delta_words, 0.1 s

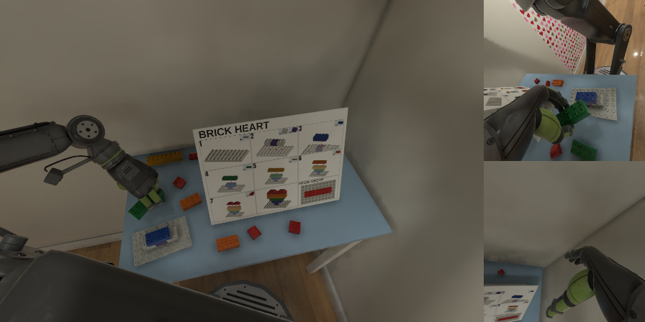R 250 102 442, 0 100 -1, 25 1 97, 96, tips 15 -12 123, 21 106 124, 4 106 125, -13 107 122, -28 104 102. L -257 534 262, 0 100 0, -86 0 50, 27, tips 15 -25 124, 24 -66 125, 7 -67 125, -10 -43 56, -22 -42 51. Base. Camera 651, 0 80 60, 100 0 0

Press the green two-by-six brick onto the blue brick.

R right 0 L right 8 down 8 near 25 cw 17 close 15t502487497i499506498m500504499r500500500l501501500 B500500500
